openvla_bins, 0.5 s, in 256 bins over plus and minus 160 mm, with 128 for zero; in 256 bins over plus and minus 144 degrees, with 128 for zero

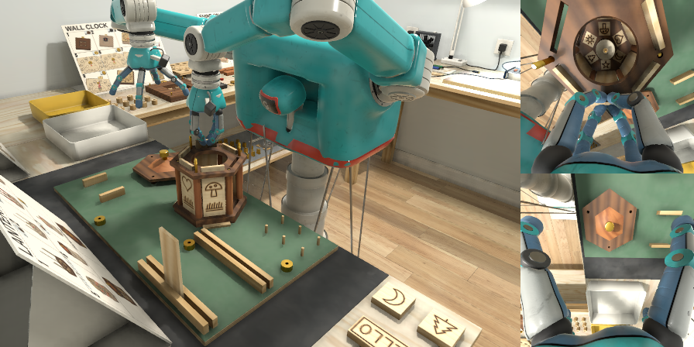R -282 -196 1011, -2 87 49, -100 -2 0, 126, tips 0 -94 108, 94 0 109, 0 92 111, -94 0 109. L -123 -77 902, -6 87 49, -55 38 -75, 5, tips 0 9 121, 10 0 122, 0 -10 122, -9 0 122. Base. Camera 524, 2 -88 -48

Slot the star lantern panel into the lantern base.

128 128 128 128 128 128 255 128 128 128 128 128 128 128 128 128 128 128 128 128 132 130 128 128 128 0 128 128 128 128 128 128 128 128 128 128 128 128 128 128 128
